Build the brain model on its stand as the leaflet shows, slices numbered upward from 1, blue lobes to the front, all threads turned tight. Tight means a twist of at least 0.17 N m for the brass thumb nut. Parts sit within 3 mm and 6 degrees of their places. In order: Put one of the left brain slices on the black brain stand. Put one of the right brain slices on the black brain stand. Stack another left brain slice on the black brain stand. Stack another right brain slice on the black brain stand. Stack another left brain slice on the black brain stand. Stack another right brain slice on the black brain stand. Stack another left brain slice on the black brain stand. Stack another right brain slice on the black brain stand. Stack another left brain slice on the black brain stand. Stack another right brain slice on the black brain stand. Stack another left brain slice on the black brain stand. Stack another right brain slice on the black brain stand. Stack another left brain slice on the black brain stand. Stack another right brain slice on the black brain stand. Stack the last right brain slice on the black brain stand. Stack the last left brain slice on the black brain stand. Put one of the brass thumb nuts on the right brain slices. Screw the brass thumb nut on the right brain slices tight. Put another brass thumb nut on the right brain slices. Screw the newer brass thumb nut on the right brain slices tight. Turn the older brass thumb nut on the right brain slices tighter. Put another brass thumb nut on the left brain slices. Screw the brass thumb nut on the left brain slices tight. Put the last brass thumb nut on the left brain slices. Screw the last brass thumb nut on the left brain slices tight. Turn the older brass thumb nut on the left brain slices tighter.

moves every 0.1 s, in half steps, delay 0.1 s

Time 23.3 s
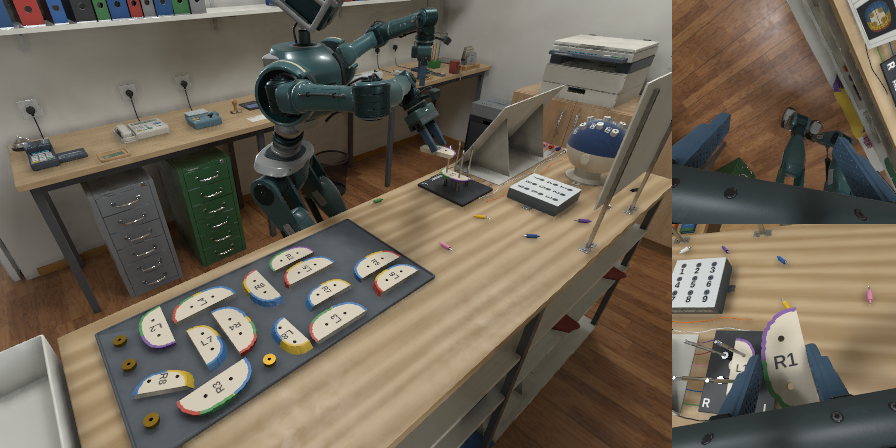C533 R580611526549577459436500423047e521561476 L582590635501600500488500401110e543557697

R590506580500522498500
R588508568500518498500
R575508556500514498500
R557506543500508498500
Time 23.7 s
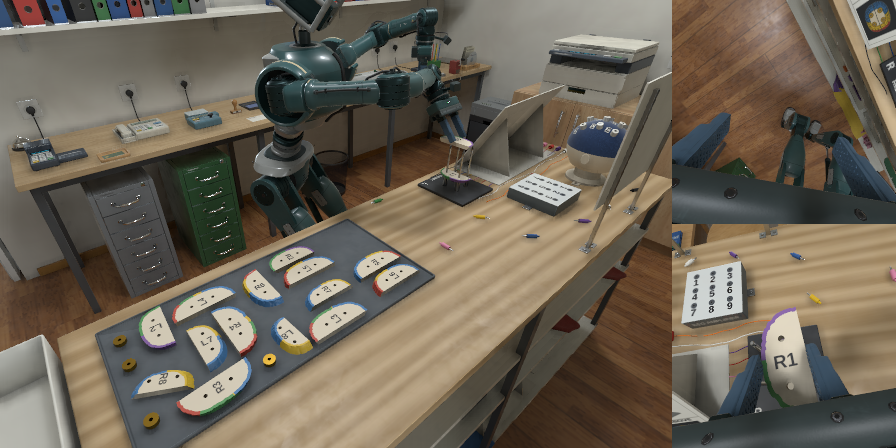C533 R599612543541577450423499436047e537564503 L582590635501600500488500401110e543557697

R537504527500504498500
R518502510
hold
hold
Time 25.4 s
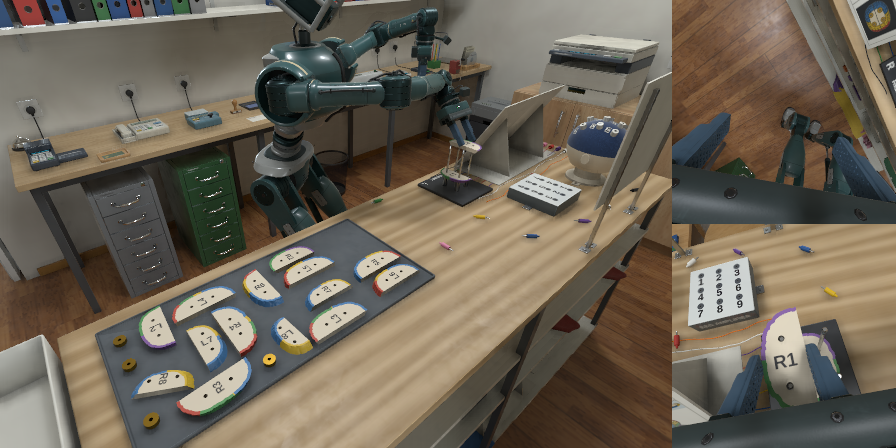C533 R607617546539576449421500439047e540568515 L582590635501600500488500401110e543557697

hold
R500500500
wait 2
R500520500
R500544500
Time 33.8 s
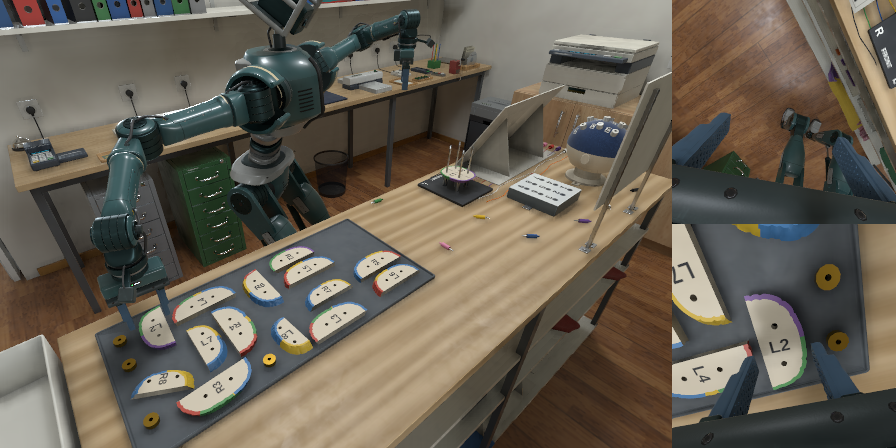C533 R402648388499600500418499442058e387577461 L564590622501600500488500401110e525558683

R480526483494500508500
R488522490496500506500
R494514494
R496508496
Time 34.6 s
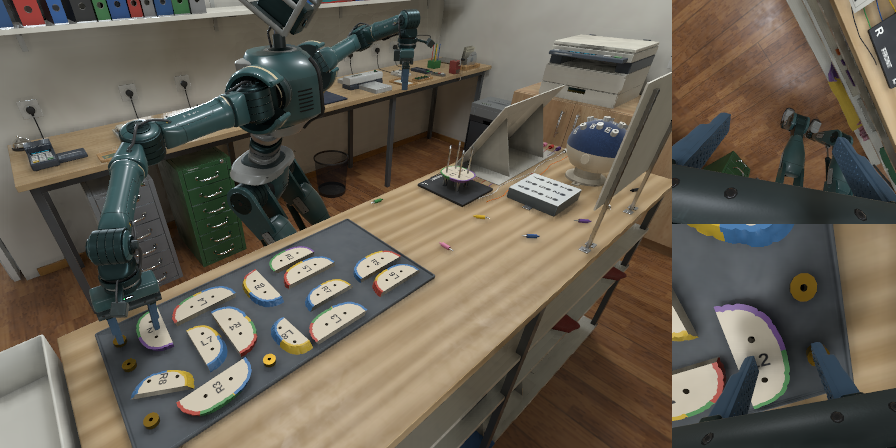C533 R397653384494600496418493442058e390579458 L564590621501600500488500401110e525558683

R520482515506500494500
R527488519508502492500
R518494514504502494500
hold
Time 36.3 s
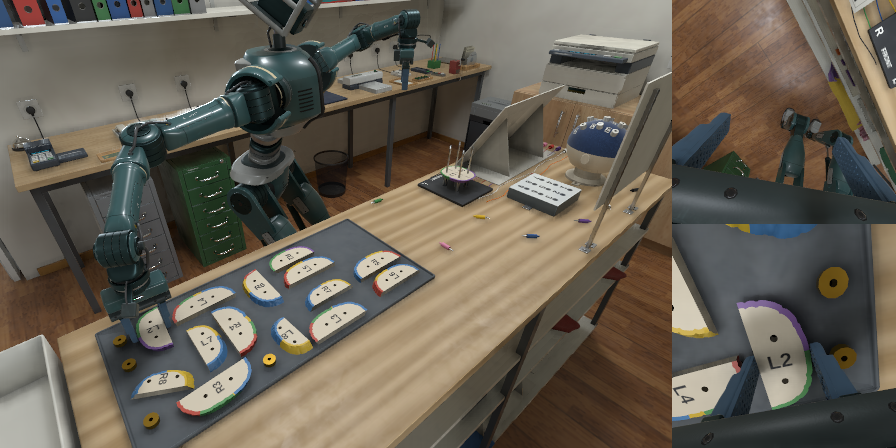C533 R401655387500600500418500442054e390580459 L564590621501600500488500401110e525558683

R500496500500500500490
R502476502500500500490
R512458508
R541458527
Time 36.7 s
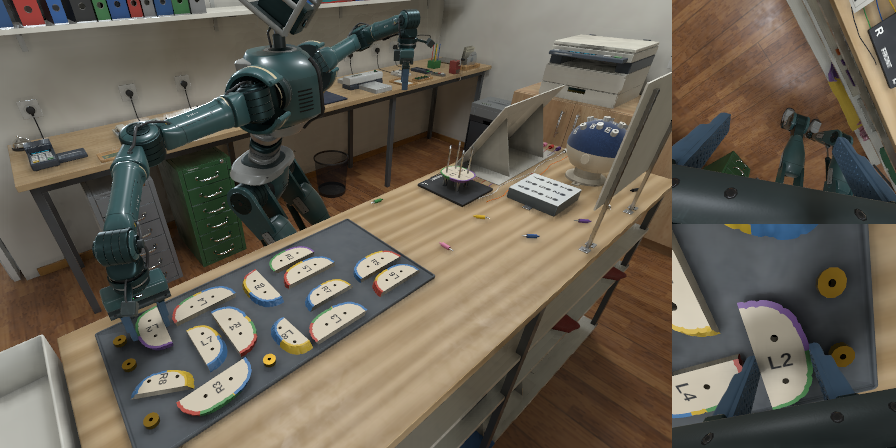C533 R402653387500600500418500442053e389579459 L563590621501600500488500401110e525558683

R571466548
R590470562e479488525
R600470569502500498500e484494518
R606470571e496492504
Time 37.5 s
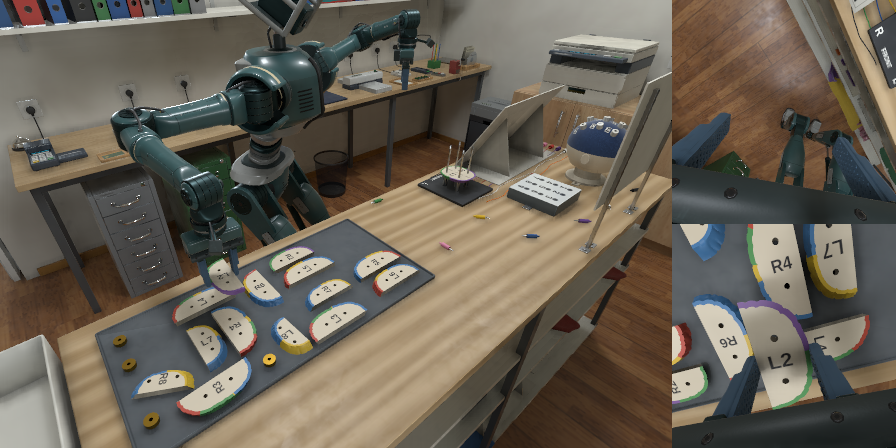C533 R439638412500600500419499442053e385573463 L564590621501600500488500401110e525558683

R604472575e533500463
R602472575e543500457
R600472575e553500451
R600470577500498498500e563500448
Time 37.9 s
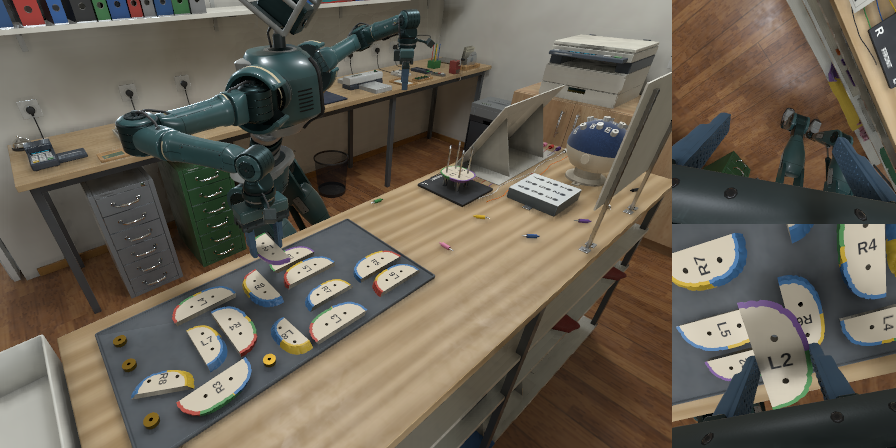C533 R462632428499600500419499441053e392573456 L563590621501600500488500401110e525558683

R598472579e575502448
R598472579e589502446
R598472579
R596472582
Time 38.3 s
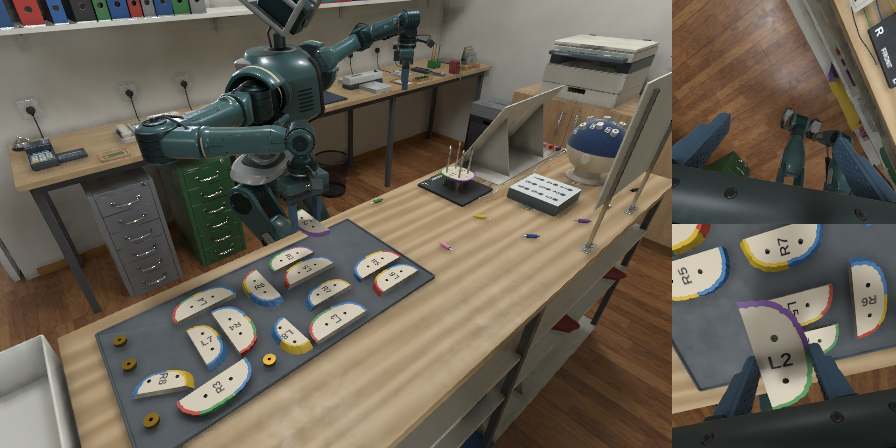C533 R484625446500600499420499441053e409573444 L563590621501600500488500401110e525558683

R592472584
R592472584502500498500
R592474584
R592474586502498500500e634484501
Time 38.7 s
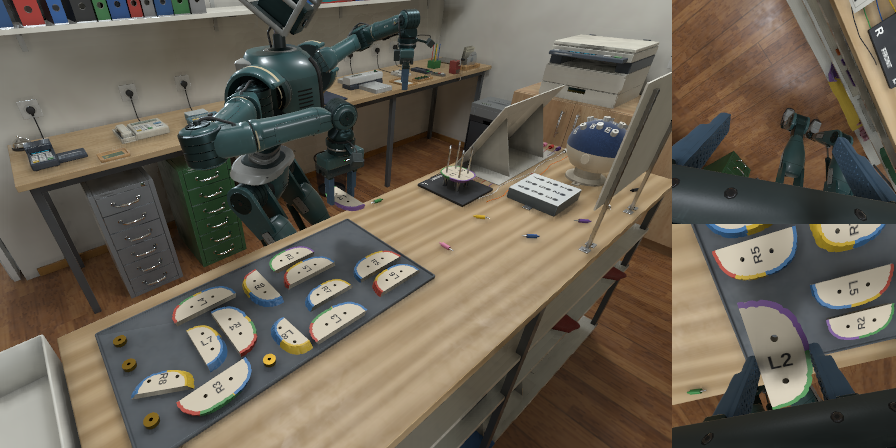C533 R505619464500600500420500440053e436572436 L564590621501600500488500401110e525558683

R592472586e634476514
R592472586
R592474586
R594478586
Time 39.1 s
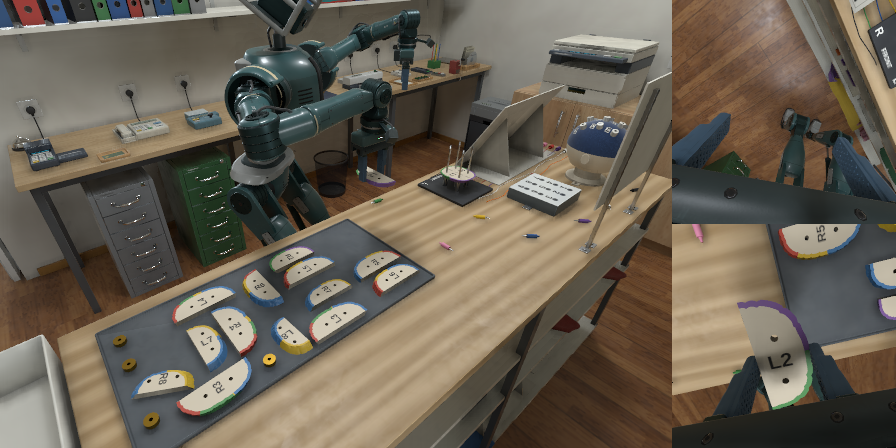C533 R526613483499600500420499440053e467568438 L564590621501600500488500401110e525558683

R596484586500498498500
R598492583
R598500579
R590508572
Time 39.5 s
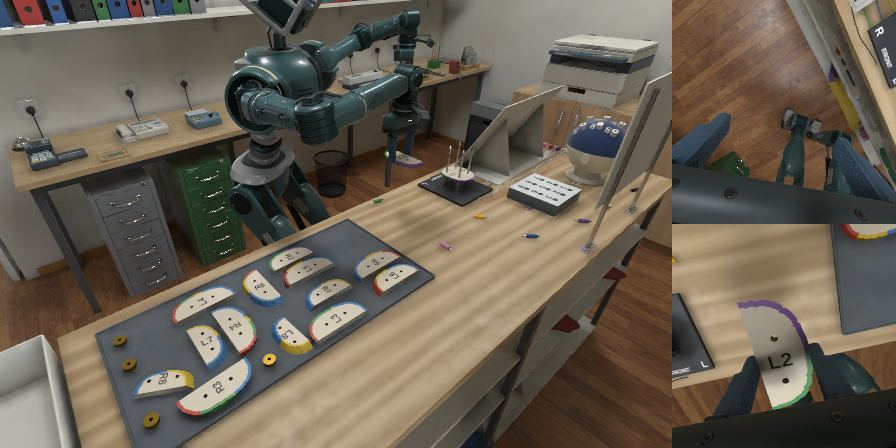C533 R547609502499600500421499439053e493565452 L564590621501600500488500401110e525558683

R580510562
R561508544
R543506531
R522504513
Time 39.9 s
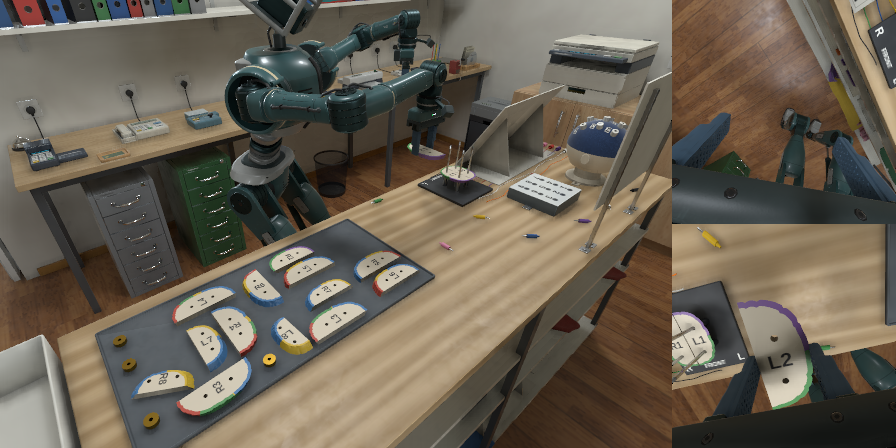C533 R564611516499600500421499439053e508565468 L564590622501600500488500401110e525558683

R506502502
hold
hold
B501501500
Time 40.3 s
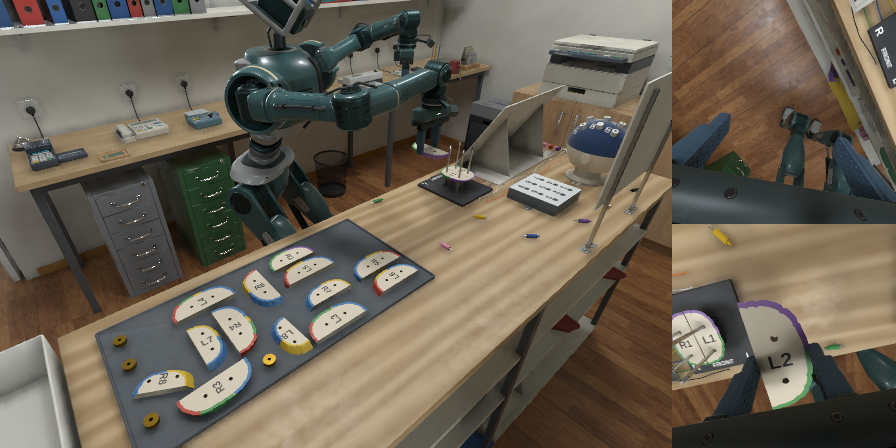C533 R567611518500600500421500439053e510565471 L563590621501600500488500401110e525558683

B504505500
B510513500
B516521499
B520526499
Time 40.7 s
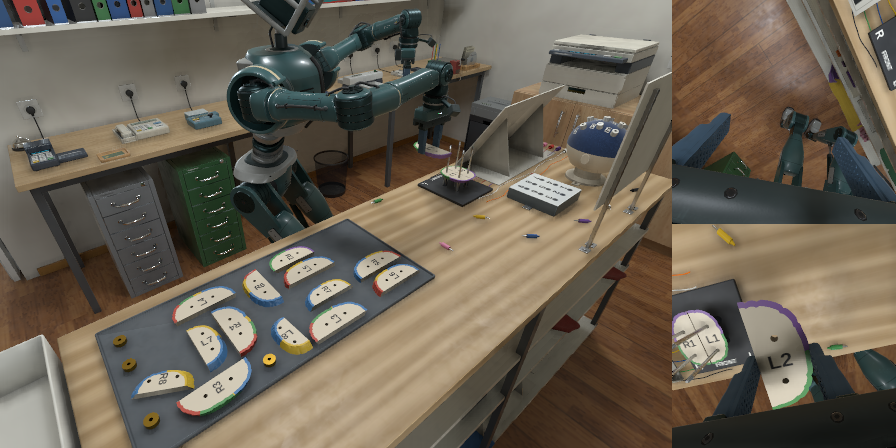C533 R570611519500600501421500439053e512565472 L566590623501600500488500401110e528558685

B521527500
R500500500 B520525500
B516519499
B509511499
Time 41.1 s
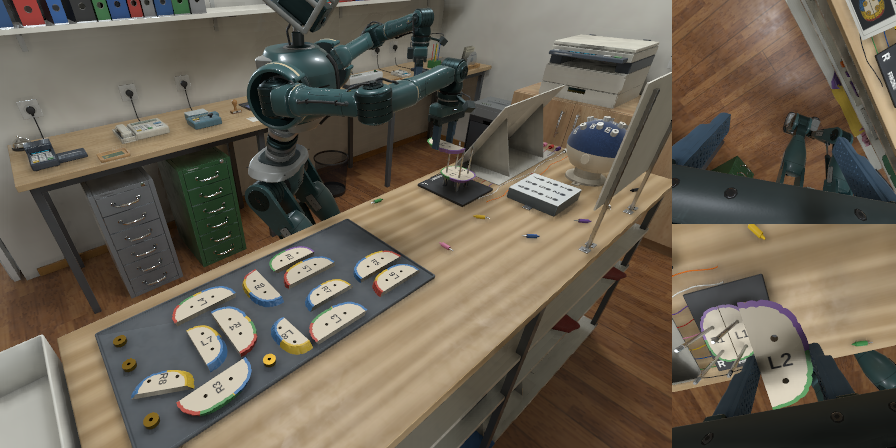C533 R582611528500600500421500439053e524565480 L578590631501600500488500401110e540558693

hold
hold
hold
hold
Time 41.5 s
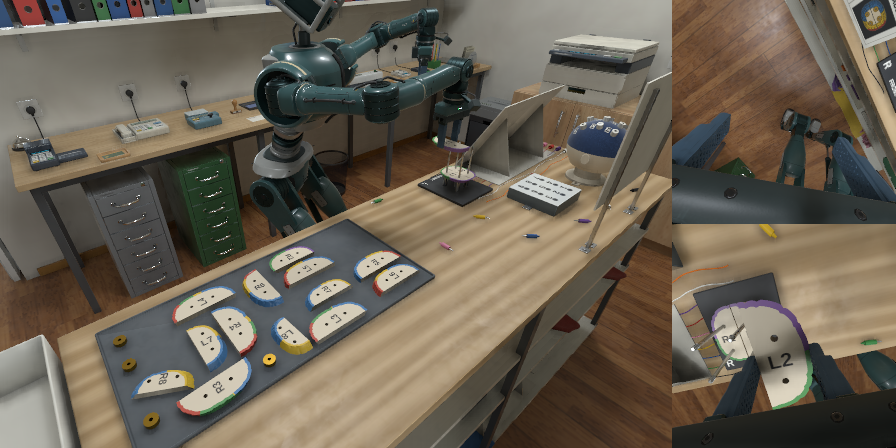C533 R585611530500600500420500439053e527565482 L581590633501600500487500401110e543558695

hold
hold
R512502510
R527506521
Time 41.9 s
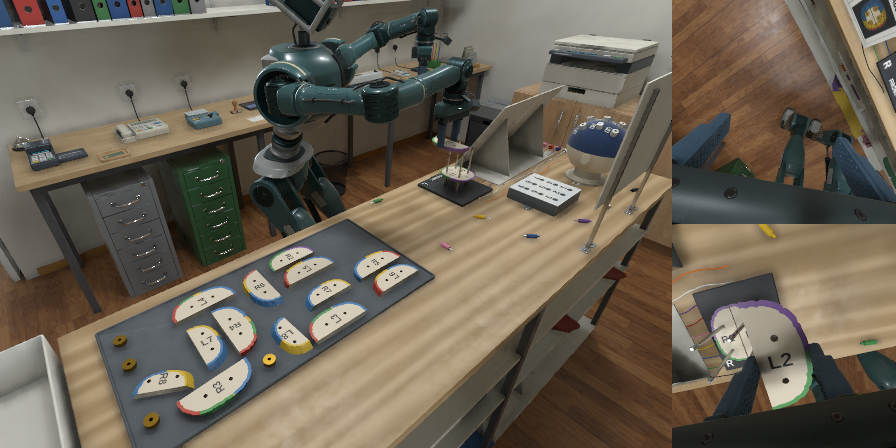C533 R585611529500600500420500439053e527565482 L581590633501600500487500401110e543558695

R535510533
R539510535500498498500
R535508531
R527506523
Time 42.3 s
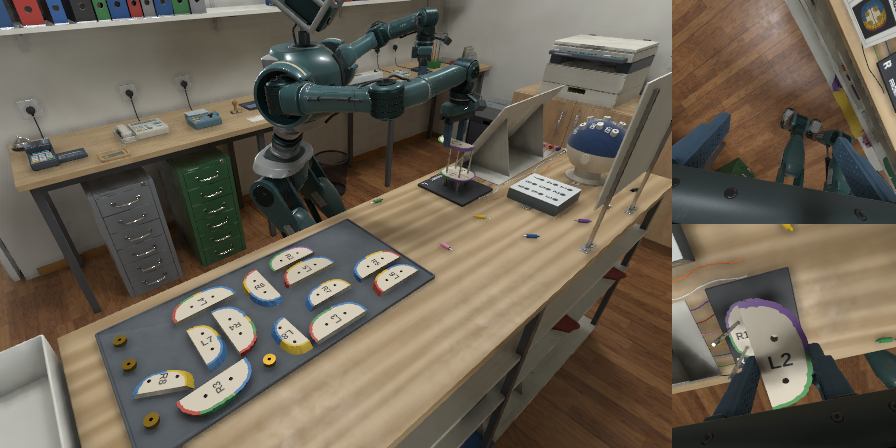C533 R592613536500600500421500439053e532566491 L581590633501600500487500401110e543558695

R516502512500500500500
R506500504
hold
hold
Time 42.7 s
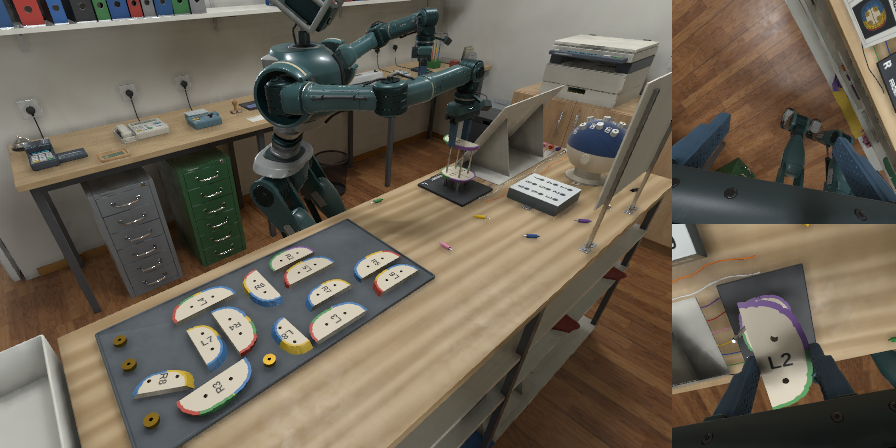C533 R596614539500600500421500439053e534566496 L581590633501600500487500401110e543558695

R498500500
R498502500
R500506500500498500500
R500510500
R500512500
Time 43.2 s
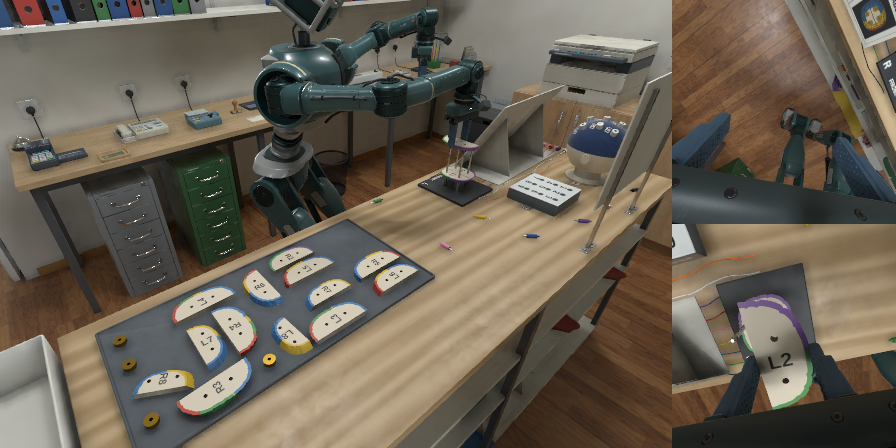C533 R596615539500600500421500438053e534566496 L581590633501600500487500401110e543558695

R500512500
R498510500
R498510500
R500512498
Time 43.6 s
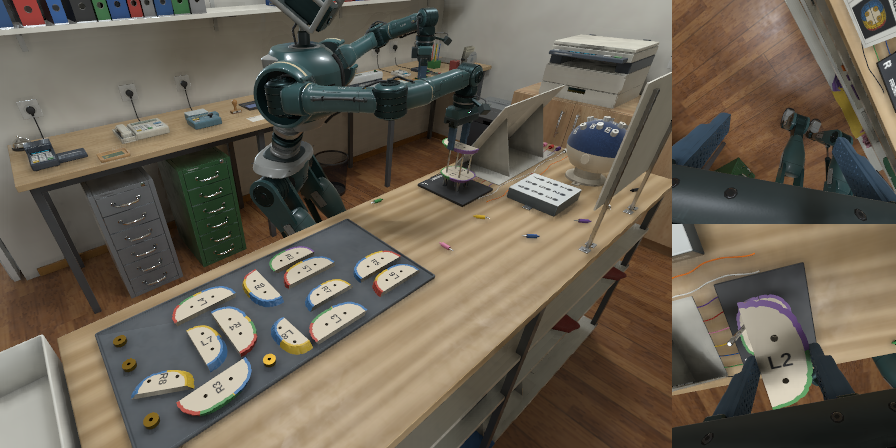C533 R596617539500600500422500438053e534568496 L581590633501600500487500401110e543558695

R500512500
R500508500
hold
hold
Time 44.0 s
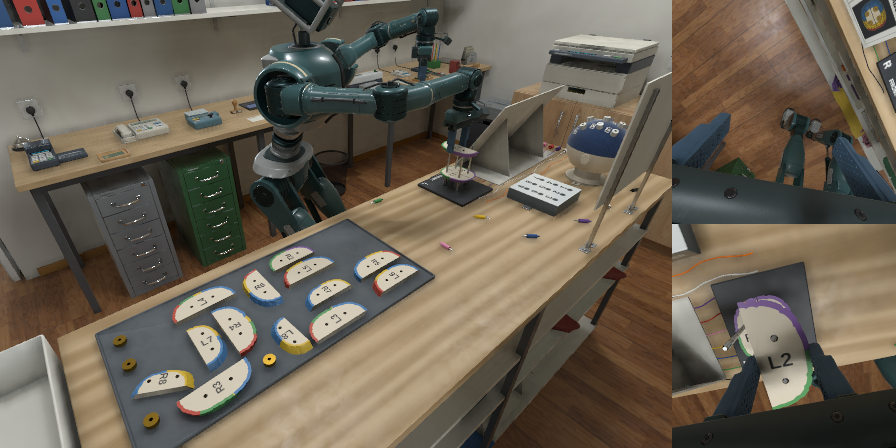C533 R596620539500600500422500438053e534569496 L581590633501600500487500401110e543558695

hold
R500518500
R500536500
R500552500
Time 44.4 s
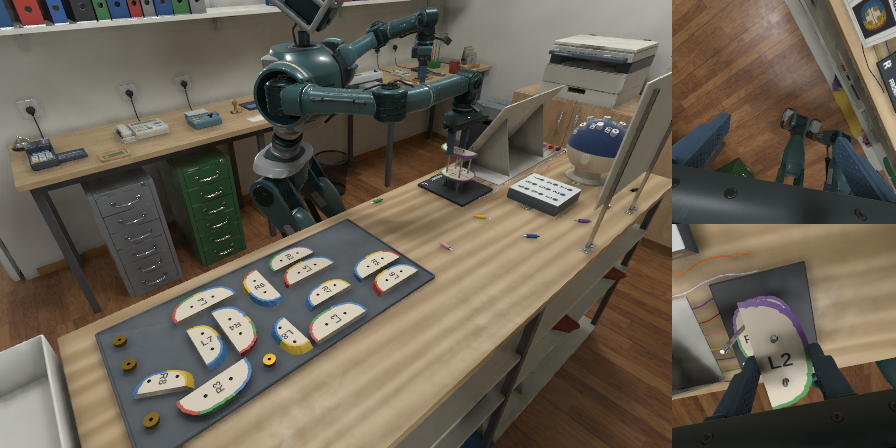C533 R596623539500600500422500438053e534570495 L581590633501600500487500401110e543558695

R500560500
R500556500
R500542500
R500530500
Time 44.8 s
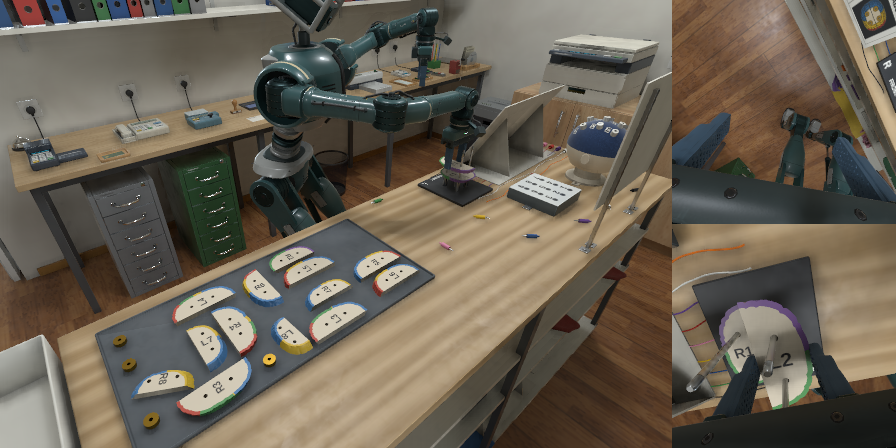C533 R596635539500600500421500438053e534576496 L581590633501600500487500401110e543558695

R500520502
R498510500
hold
hold
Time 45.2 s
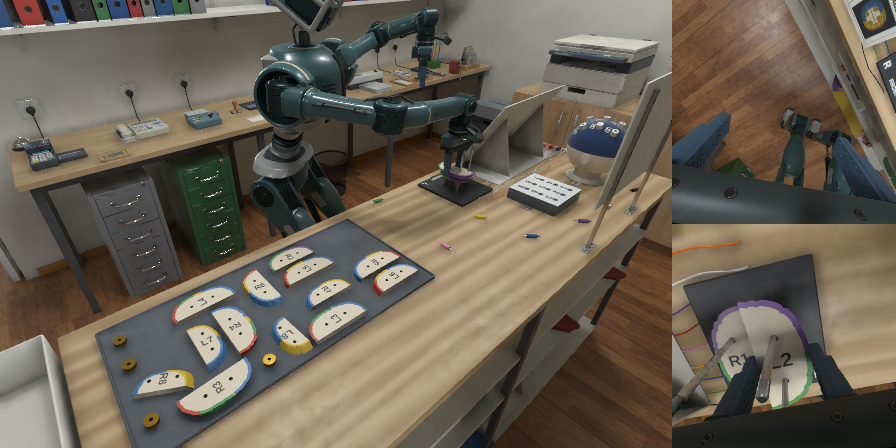C533 R596638539500600500421500438053e534578496 L581590633501600500487500401110e543558695

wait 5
R498498500500500500510
hold
hold
hold
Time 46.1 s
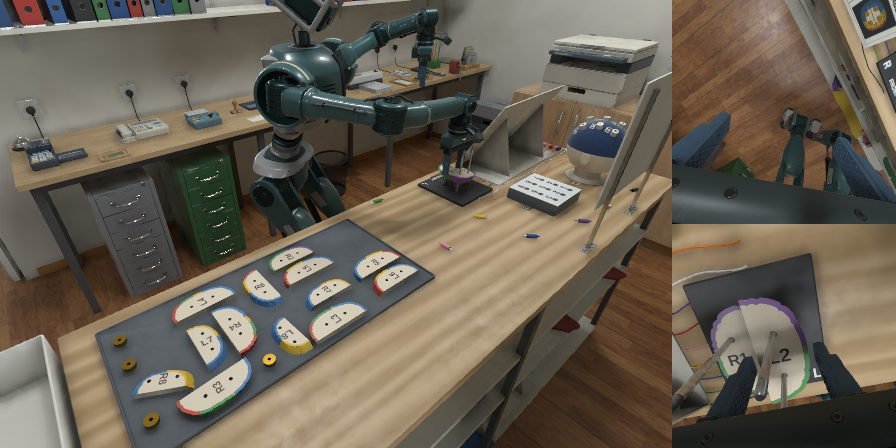C533 R595638539500600500421500438063e534578495 L581590633501600500487500401110e543558695

R498490498
R494468494
R475464479
R443478455
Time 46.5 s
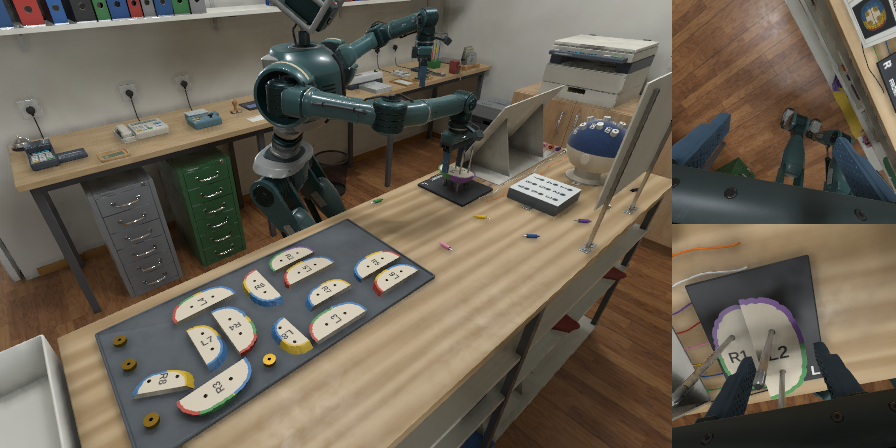C533 R595635538500600500421500438063e534577494 L581590633501600500487500401110e543558695

R418492434500494500500
R408500420500484500500
R404506414500472502500
R404512412500462502500
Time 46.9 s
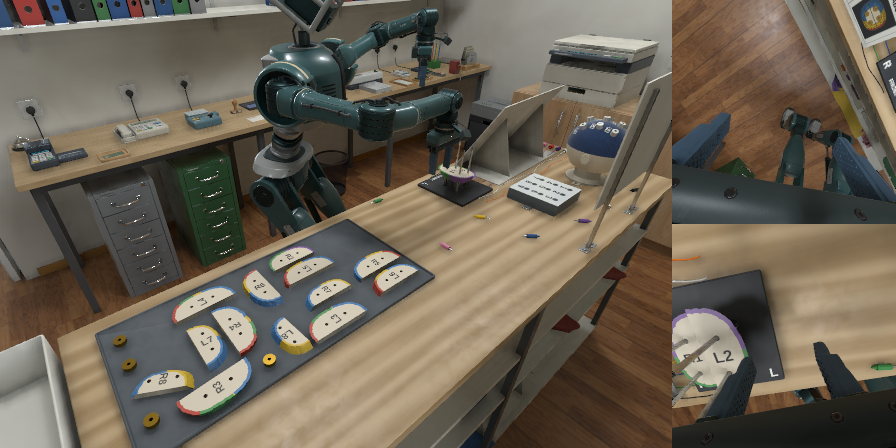C533 R579632525501600500425501434063e522575475 L581590633501600500487500401110e543558695

R404514412500456502500
R404514412500454502500
R402512415500456502500
R400514417500456502500
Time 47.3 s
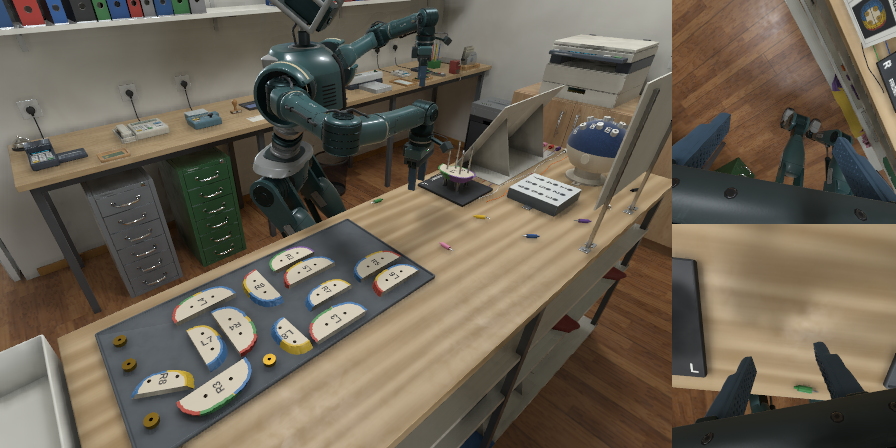C533 R558635506501600500449501414063e500576457 L581590633500600500487500401110e543558695

R400514417500456502500
R398512419500456502500
R396512423500456502500
R396512425498456502500
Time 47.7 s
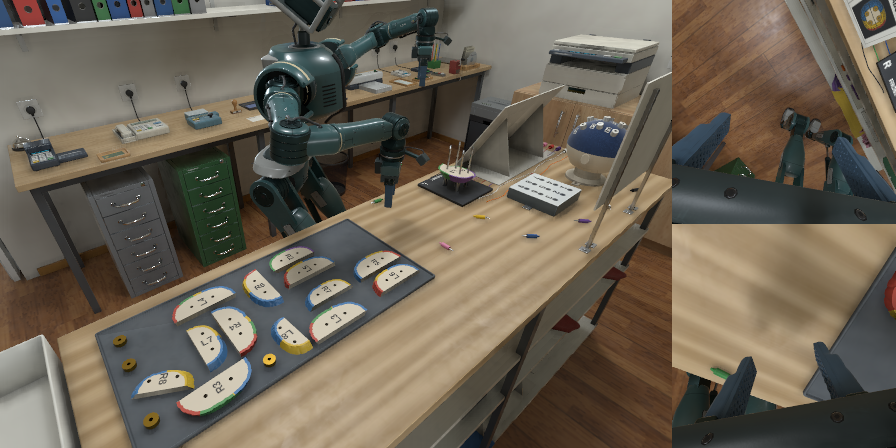C533 R535637487501600500480501402063e471576448 L581590633500600500487500401110e543558695

R394512427498458500500
R394512429500458500500
R390510433500458502500
R390510435500460502500e373488555 Le500500500
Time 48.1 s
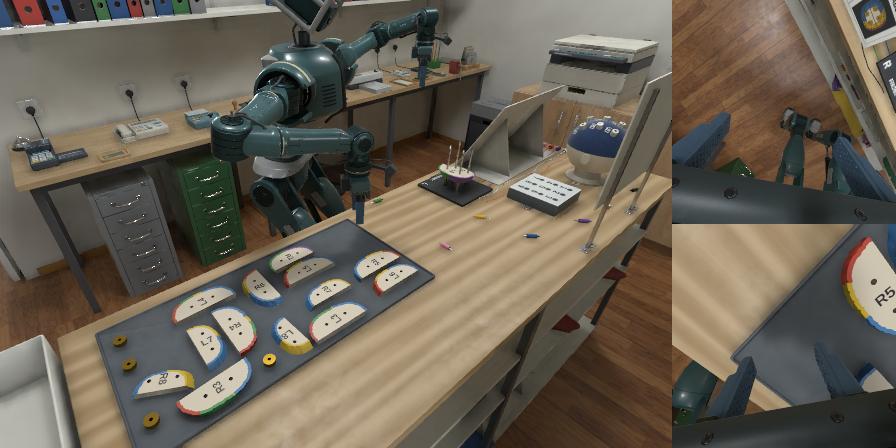C533 R511640471501600500513500401063e440573450 L581590633501600500487500401110e543558695

R388512437500460500500e384490565
R388512437500460500500e392486573
R394510441500462500500e414482570
R405510446500466502500e438484560
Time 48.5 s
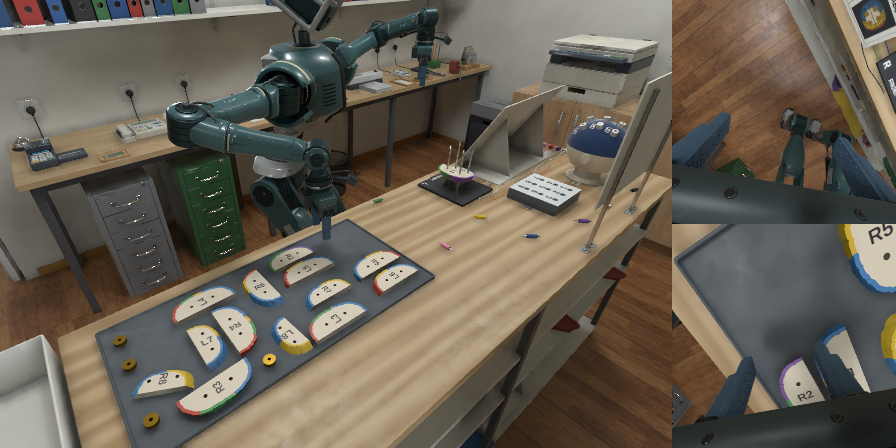C533 R486643457501600500542500409063e413570465 L581590633501600500487500401110e543557695

R425514458498472502500e461490543
R449522471498480500500
R472520485500490500500
R490510494500496502500
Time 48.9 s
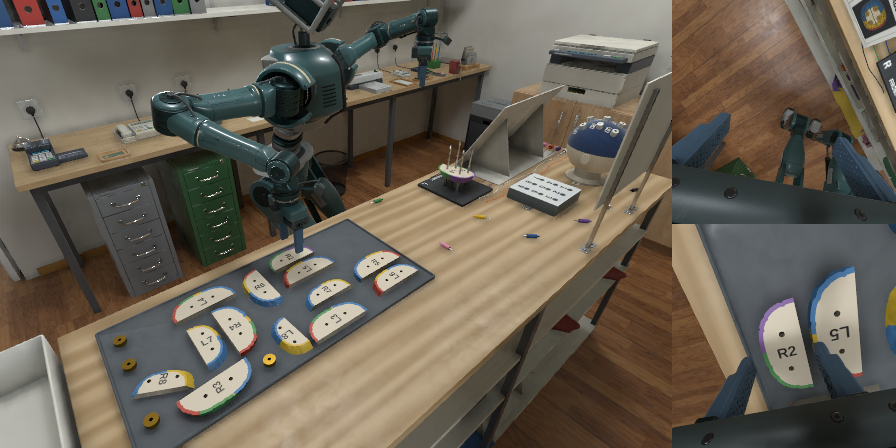C533 R469646448501600500561500420063e403567475 L581590633501600500487500401110e543558695

hold
hold
hold
hold
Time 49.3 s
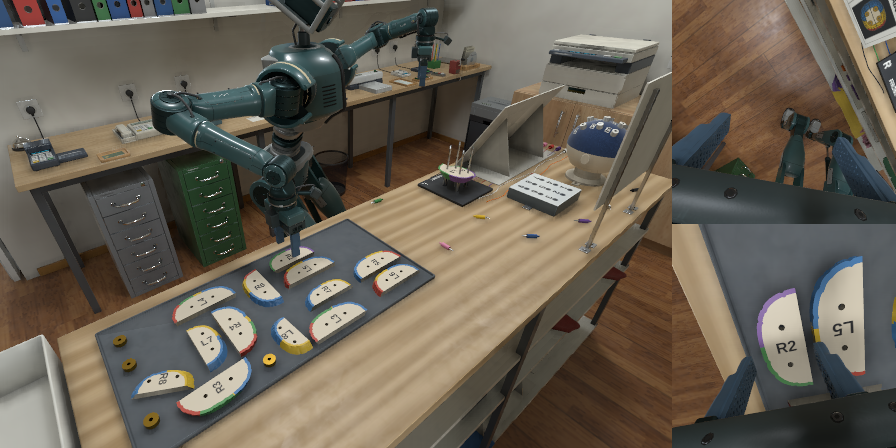C533 R468647447500600500562500421063e403567475 L581590633501600500487500401110e543558695

hold
hold
R502500500
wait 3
R486510516504500504500
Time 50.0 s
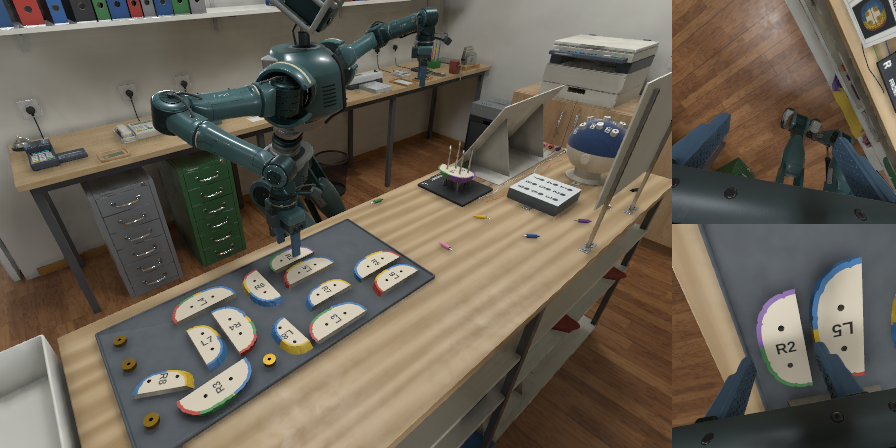C533 R468647447500600500562500421063e403567475 L581590633501600500487500401110e543558695

R475522529508500506500
R479526525508502506500
R486522516
R492516508502500502500
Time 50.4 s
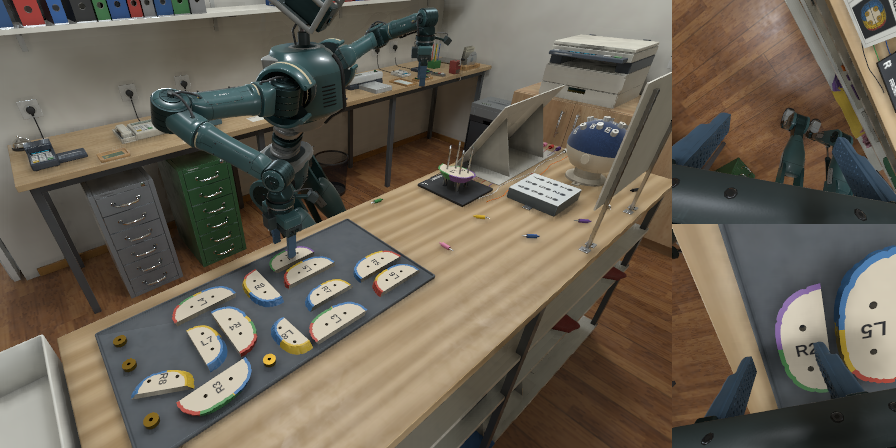C533 R464652452496600505561506421063e403566475 L581590633501600500487500401110e543558695

R496508504
R494502506
R492500508
R498492500500500500500
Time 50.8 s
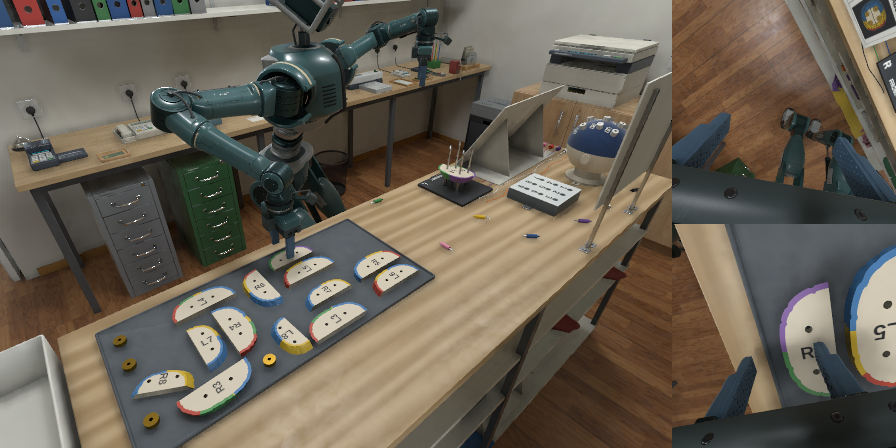C533 R463653453496600505561506421063e403566476 L581590633501600500487500401110e543558695

R508482490498500498500e492506506
R517482480494500494500
R523488471492500492500
R517496480494500496500
